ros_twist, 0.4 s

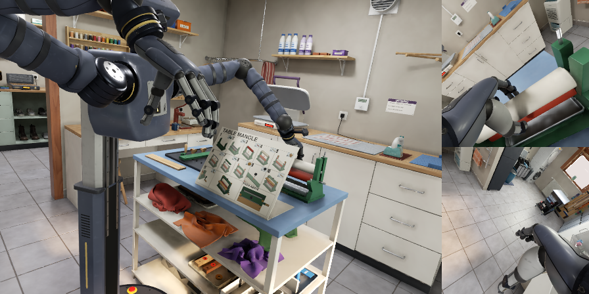R 392 -444 416, 0 0 -100, 100 0 0, 96, tips 15 -12 123, 21 106 124, 4 106 125, -13 107 122, -28 104 102. L 605 459 138, 2 -1 -100, -54 -84 0, 55, tips 15 -12 125, 24 -82 126, 6 -81 126, -10 -40 66, -21 -40 59. Base. Camera 579 -872 499, -24 94 -24, 96 27 10

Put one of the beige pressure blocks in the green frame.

right_twist: {linear: {x: 0.000, y: 0.000, z: 0.000}, angular: {x: 0.00, y: 0.00, z: 0.00}}
right_gripper: {position: 0.096}
right_thumb: {thumb_x: 0.000, thumb_y: 0.000, thumb_z: 0.000}
right_index: {index_x: 0.000, index_y: 0.000, index_z: 0.000}
right_middle: {middle_x: 0.000, middle_y: 0.000, middle_z: 0.000}
right_ring: {ring_x: 0.000, ring_y: 0.000, ring_z: 0.000}
right_little: {little_x: 0.000, little_y: 0.000, little_z: 0.000}
left_twist: {linear: {x: -0.001, y: 0.001, z: 0.040}, angular: {x: 0.00, y: 0.00, z: 0.00}}
left_gripper: {position: 0.054}
left_thumb: {thumb_x: 0.000, thumb_y: 0.000, thumb_z: 0.000}
left_index: {index_x: 0.000, index_y: 0.000, index_z: 0.000}
left_middle: {middle_x: 0.000, middle_y: 0.000, middle_z: 0.000}
left_ring: {ring_x: 0.000, ring_y: 0.000, ring_z: 0.000}
left_little: {little_x: 0.000, little_y: 0.000, little_z: 0.000}
cmd_vel: {linear: {x: 0.000, y: 0.000}, angular: {z: 0.000}}
